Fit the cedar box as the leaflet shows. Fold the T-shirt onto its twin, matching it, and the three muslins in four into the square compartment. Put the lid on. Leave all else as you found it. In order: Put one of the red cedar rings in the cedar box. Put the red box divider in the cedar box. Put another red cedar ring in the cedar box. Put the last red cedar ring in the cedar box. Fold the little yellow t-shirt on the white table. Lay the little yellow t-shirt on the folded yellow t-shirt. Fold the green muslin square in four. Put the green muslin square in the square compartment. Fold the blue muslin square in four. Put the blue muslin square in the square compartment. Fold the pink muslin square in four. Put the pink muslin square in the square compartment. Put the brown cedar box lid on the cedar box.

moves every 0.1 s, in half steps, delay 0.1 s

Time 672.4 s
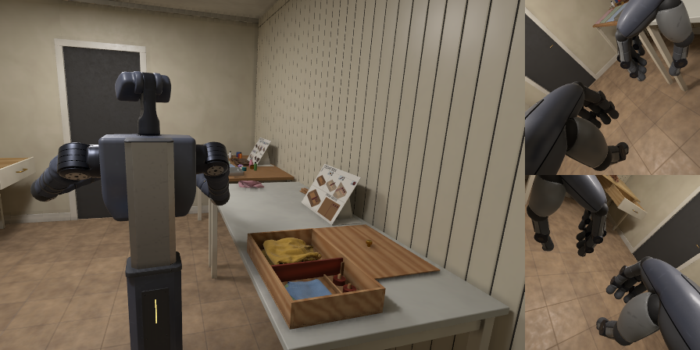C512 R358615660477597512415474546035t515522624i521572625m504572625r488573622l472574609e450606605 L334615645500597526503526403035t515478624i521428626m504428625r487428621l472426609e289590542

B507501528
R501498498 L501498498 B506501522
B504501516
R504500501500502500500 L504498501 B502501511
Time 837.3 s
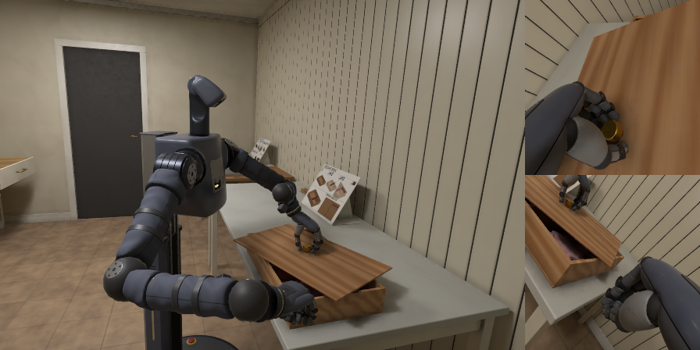C512 R523623410527591530561459568000t515542624i521551626m504549625r488551621l472553609e428601408 L546627513500600500403500523030t515476624i521431625m504431625r488430622l473429609e532594598

Lt500496500i500505500m500505500r500505500
Lt500496500i500505500m500505500r500505500l500505500
Lt500499500i500501500m499500500r500506500l500506500
Lt500494498i500503499m500501499
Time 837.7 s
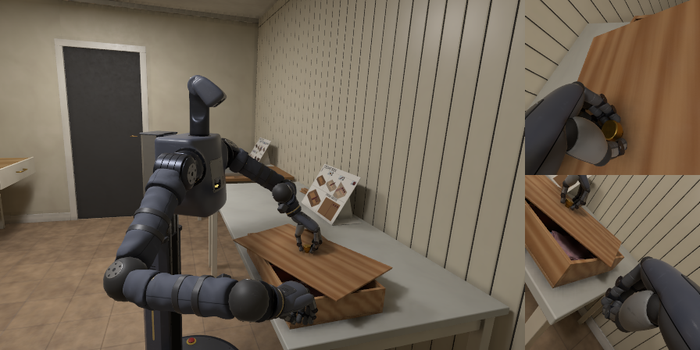C512 R523623410527591530561459568000t515542624i521551626m504549625r488551621l472553609e428601408 L546627513500600500403500523022t515472625i521436626m504436626r488437622l473435609e532594598

Lt501489497i500505498m500502499
hold
Lt500492498
Lt500493498
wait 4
L502496502
hold
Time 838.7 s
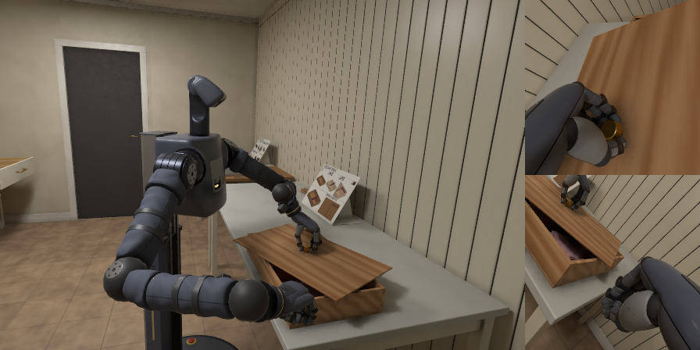C512 R523623410527591530561459568000t515542624i521551626m504549625r488551621l472553609e428601408 L546628513500600500403500523020t515471624i521437625m504436625r488441622l473439609e532595598

hold
L500496500
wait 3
L498494500
L498490500
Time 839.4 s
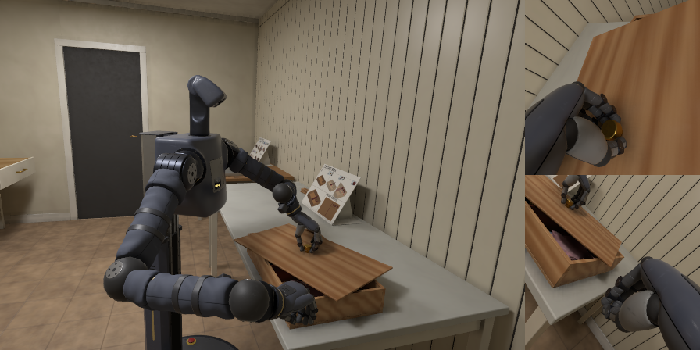C512 R523623410527591530561459568000t515542624i521551626m504549625r488551621l472553609e428601408 L546627513500600500403500523020t515471624i521436625m504435625r488441622l473439609e532594598

L500488500
L500486500t500491498
L498486500t500490497i499506498m501503498
L498486500t501489497m501504498
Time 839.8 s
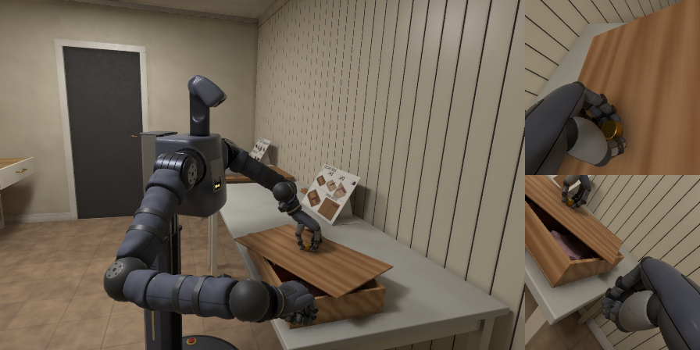C512 R523623409527591530561459568000t515542624i521551626m504549625r488551621l472553609e428601408 L546626513500600500403500523020t515471624i521436625m504435626r488441622l473439609e532594598

L500482500
L500484500m500504498
L498488500
hold
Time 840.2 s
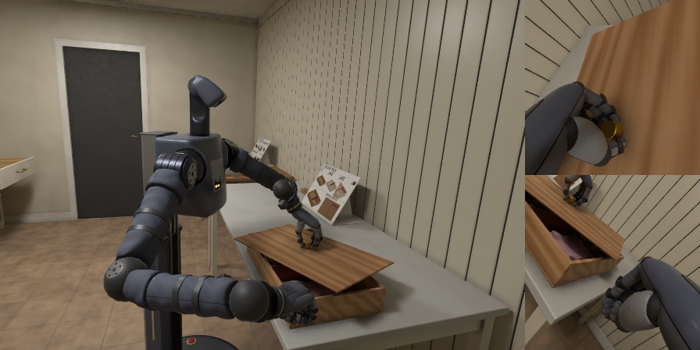C512 R523623409527591530561459568000t515542624i521551626m504549625r488551621l472553609e428601408 L546624513500600500403500523020t515470624i521436625m504435625r488441622l473439609e533593597

hold
hold
hold
hold
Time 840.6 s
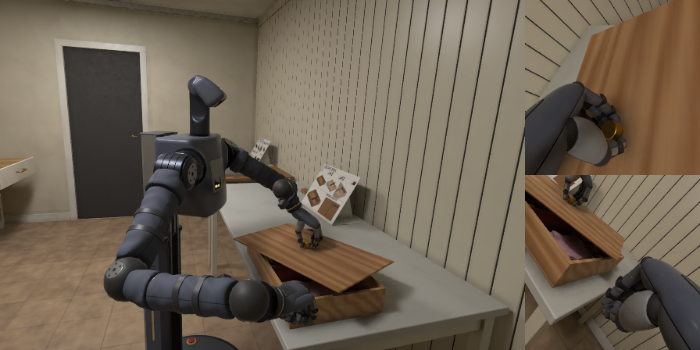C512 R523623409527591530561459568000t515542624i521551626m504549625r488551621l472553609e428601408 L546624513500600500403500523020t516470624i521436625m504435625r488441622l473439609e533593597

L498496502
hold
hold
hold
L498494500502502500500
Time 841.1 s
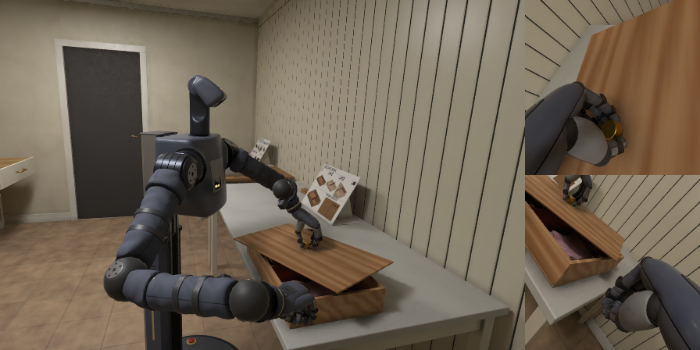C512 R523623410527591530561459568000t515542624i521551626m504549625r488551621l472553609e428601408 L546624513500600500403500523020t515470624i521436625m504435625r488441622l473439609e533593597

L498494498504504500500
L498494498504506500500
L498494498504506500500
L498494500504508500500
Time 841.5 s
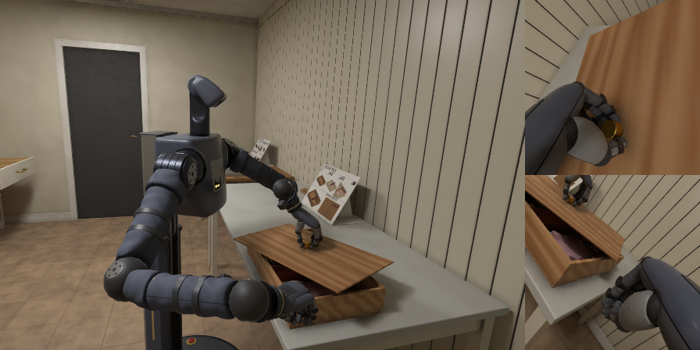C512 R523623409527591530561459568000t515542624i521551626m504549625r488551621l472553609e428601408 L546624512499600502403499526020t516470624i521436625m504435625r488441622l473439609e533593596

L496494500502510500500
L496494500500510500500e504490508
L498494498500510500500e504490508
L498494498500510500500e502494508
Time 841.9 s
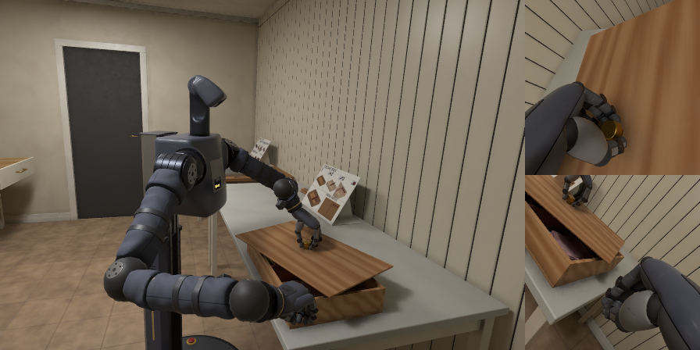C512 R523623409527591530561459568000t515542624i521551626m504549625r488551621l472553609e428600408 L545624512499600504406498533020t516470624i521436625m504435625r488441622l473439609e534591598

L496496500500510500500t499490497e502496508
L496496500500510500500e502496510
L498494500500510500500e502494508
L498494500500510500500e502494508
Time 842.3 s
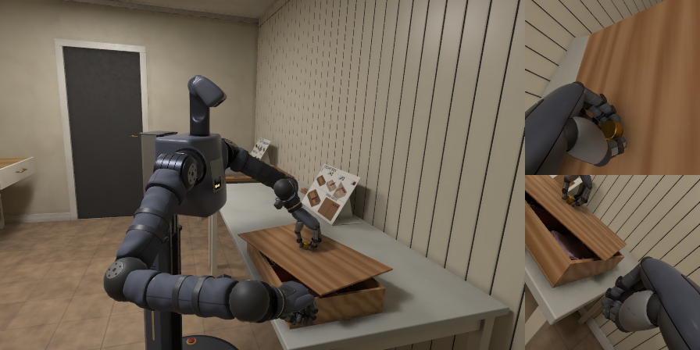C512 R523623409527591530561459568000t515542624i521551626m504549625r488551621l472553609e428600408 L545624512499600504408498540020t515470624i521436625m504435625r488441622l473439609e534590600

L498496500500510500500e500496508
L498496500500510498500e500496508
L496494498500510498500
L496494498500510500500
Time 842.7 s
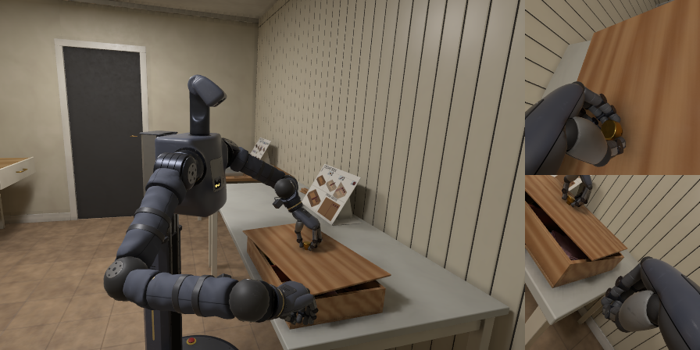C512 R523623409527591530561459568000t515542624i521551626m504549625r488551621l472553609e428600408 L545624512500600504412498547020t514470624i521436625m504435625r488441622l473439609e534590601

L496494500498510500500
L498496500500510500500
L498496500500510500500
L498494500500510500500
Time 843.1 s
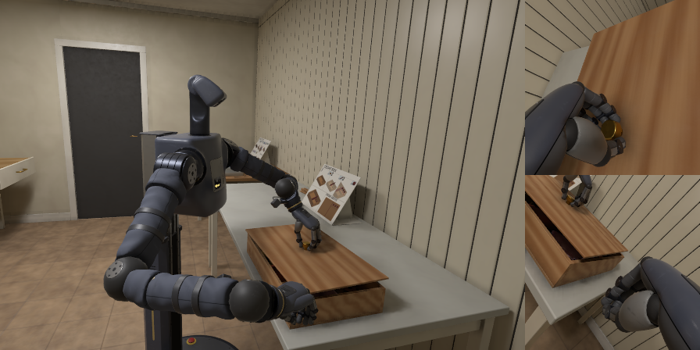C512 R523623409527591530561459568000t515542624i521551626m504549625r488551621l472553609e428600408 L544624512500600504415498553020t514470624i521436625m504435625r488441622l473439609e533589603

L496494500500510500500
L496494498500508500500
Lt502490497m500505498
L500494500500502500500
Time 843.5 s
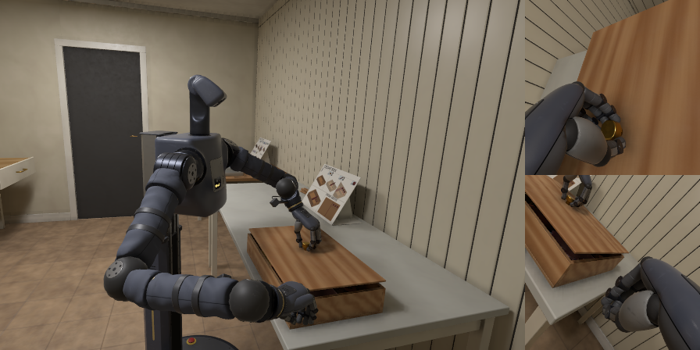C512 R523623410527591530561459568000t515542624i521551626m504549625r488551621l472553609e428600408 L544624511500600504419498559020t514470624i521436625m504435625r488441622l473439609e533589604

hold
hold
hold
L498496502
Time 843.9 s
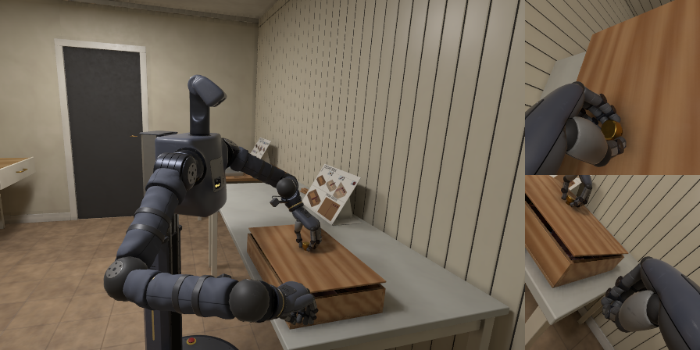C512 R523623410527591530561459568000t515542624i521551626m504549625r488551621l472553609e428600408 L544624511500600504420498560020t516470624i521436625m504435625r488441622l473439609e533589604

L498498502498498498500
hold
L498498500500498500500
L498500500500498500500t499490497
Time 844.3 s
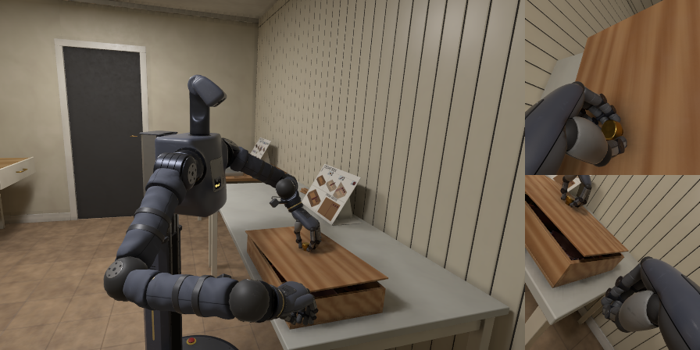C512 R523623409527591530561459568000t515542624i521551626m504549625r488551621l472553609e428600408 L544625511501600503419499559020t516470624i521436625m504436625r488441622l473439609e533589604

L498500502500498500500
L500500502500498500500
hold
L498498500
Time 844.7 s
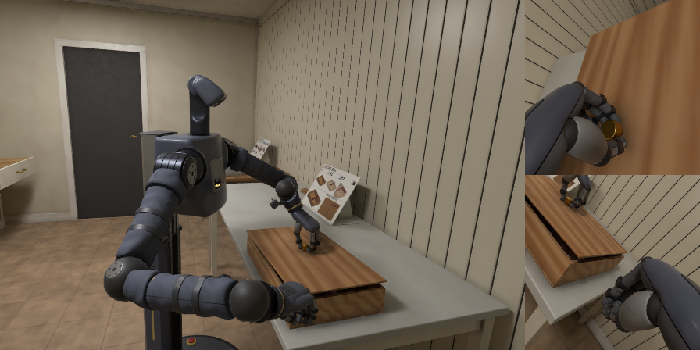C512 R523623409527591530561459568000t515542624i521551626m504549625r488551621l472553609e428600408 L544626512501600503418498558020t515470624i521436625m504435625r488441622l473439609e533590604

L498500500
hold
L500496500500498498500
hold
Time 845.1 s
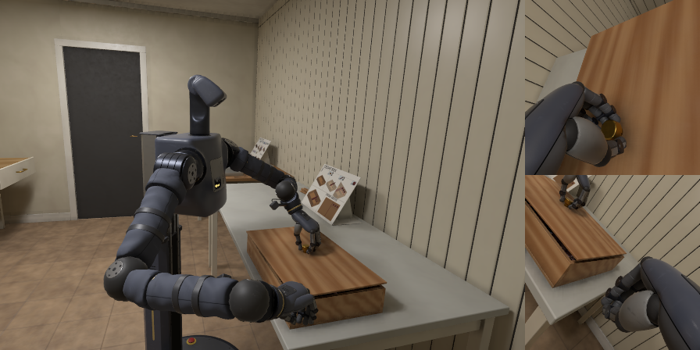C512 R523623409527591530561459568000t515542624i521551626m504549625r488551621l472553609e428600408 L544627511501600503418499558020t515470624i521436625m504435625r488441622l473439609e532591604

hold
hold
hold
L498494500500502500500
hold
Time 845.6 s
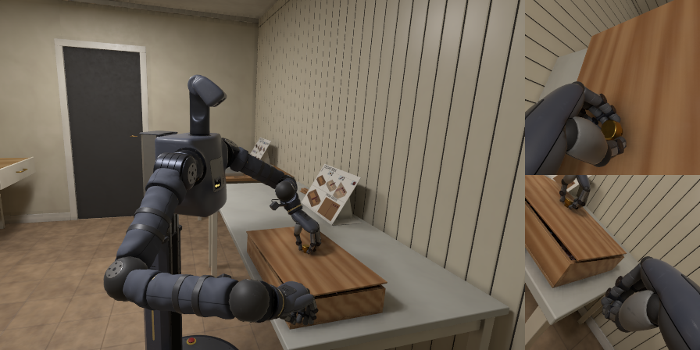C512 R523623409527591530561459568000t515542624i521551626m504549625r488551621l472553609e428600408 L544627511501600503418499557020t515470624i521436625m504435625r488441622l473439609e532591604

hold
L498494502500502500500
hold
hold
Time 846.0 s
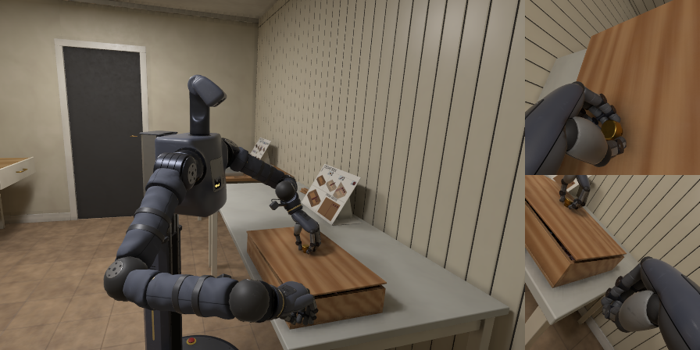C512 R523623409527591530561459568000t515542624i521551626m504549625r488551621l472553609e428600408 L544627512501600503419499558020t515470624i521436625m504435625r488441622l473439609e532590604

hold
L498494500500502500500
hold
hold
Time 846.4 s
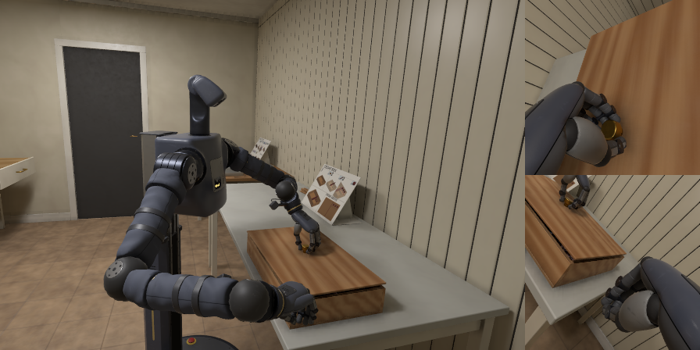C512 R523623409527591530561459568000t515542624i521551626m504549625r488551621l472553609e428600408 L544627512501600504419498559020t515470624i521436625m504435625r488441622l473439609e532590605

hold
hold
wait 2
L498496500
L498498500
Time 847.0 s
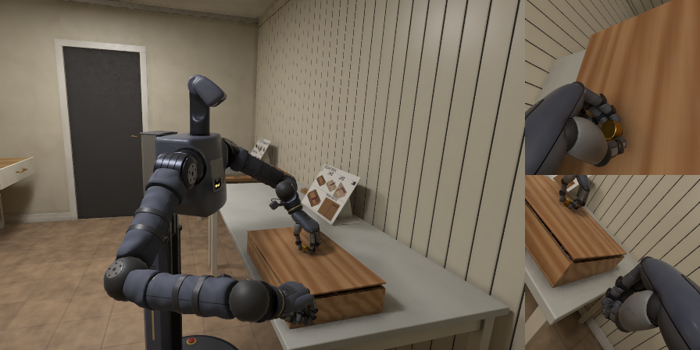C512 R523623409527591530561459568000t515542624i521551626m504549625r488551621l472553609e428600408 L544627512501600503419499559020t515470624i521436625m504435625r488441622l473439609e532590605

hold
L500498500
L500498500
L498498500
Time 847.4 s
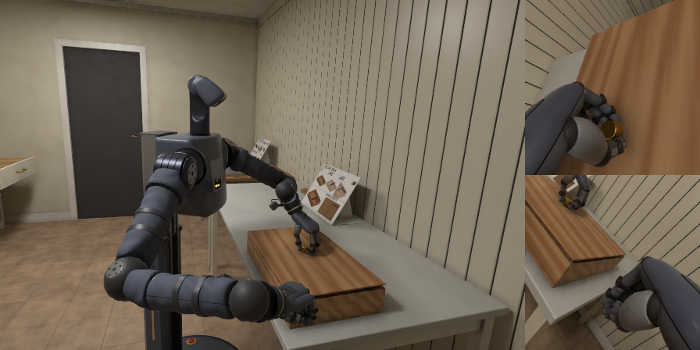C512 R523623409527591530561459568000t515542624i521551626m504549625r488551621l472553609e428600408 L544628511501600503419498559020t515470624i521436625m504435625r488441622l473439609e532591605

L498498500
L498500500
hold
L498498500
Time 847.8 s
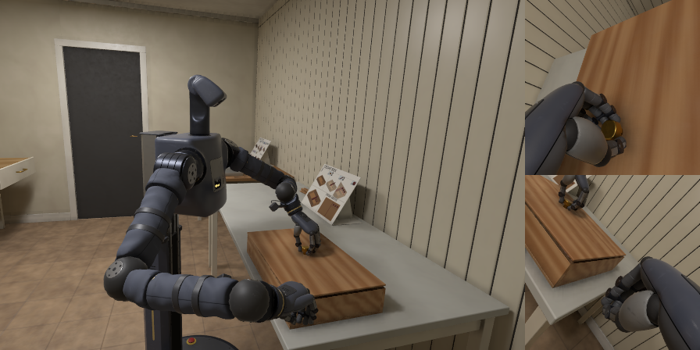C512 R523623409527591530561459568000t515542624i521551626m504549625r488551621l472553609e428600408 L544629511501600503419499559020t515470624i521436625m504435625r488441622l473439609e532591605

L500498500
L500498500
L498498502
L498498502e504494502
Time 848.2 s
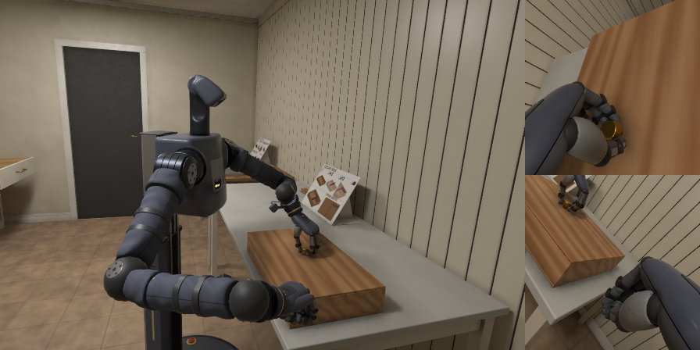C512 R523623409527591530561459568000t515542624i521551626m504549625r488551621l472553609e428600408 L544629511501600503419499559019t515470624i521436625m504435625r488441622l473439609e532591605

hold
L500498500
Lt499491498m501505498
hold
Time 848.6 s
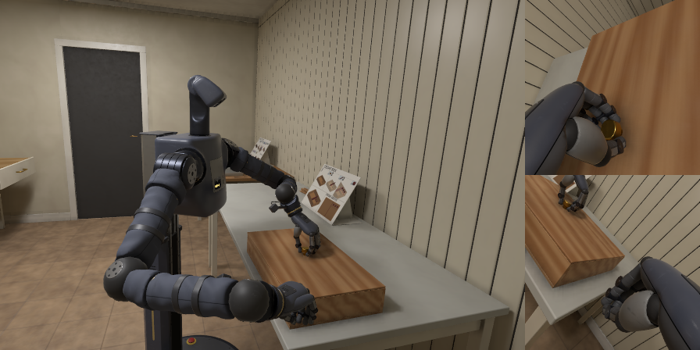C512 R523623410527591530561459568000t515542624i521551626m504549625r488551621l472553609e428600408 L544629511501600503419499559019t515470624i521437625m504436625r488441622l473439609e532591605

hold
L498500500
hold
L498502502500502500500
L500504502t500490498i500506499m500506498l500501500
hold
L500506502
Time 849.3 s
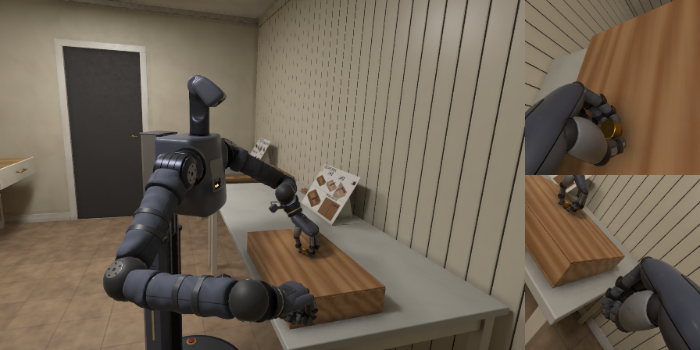C512 R523623410527591530561459568000t515542624i521551626m504549625r488551621l472553609e428600408 L544630511501600503420499560018t515470624i521438625m504437625r488441622l473440609e532591605

L500510500
L498512500
L498514502t501489497r500501500
hold
L500516502
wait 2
L498518502
L498520502
L498522504
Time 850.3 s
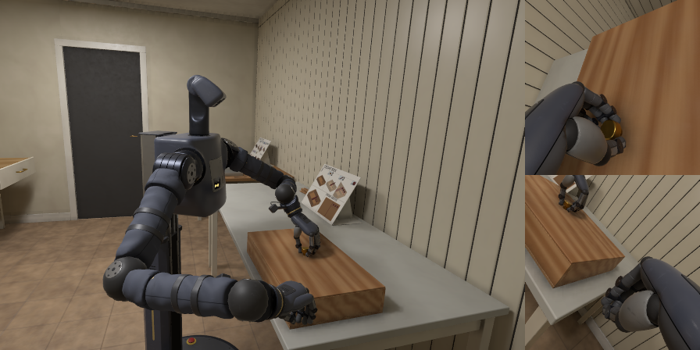C512 R523623410527591530561459568000t515542624i521551626m504549625r488551621l472553609e428600408 L544630511502600502420500560018t515470624i521438625m504437625r488442622l473440609e532591605

L500524504t502488496i500506498m500502499
L500524504
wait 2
L500520504
L500518504
L500514504
L498508504
L498504504
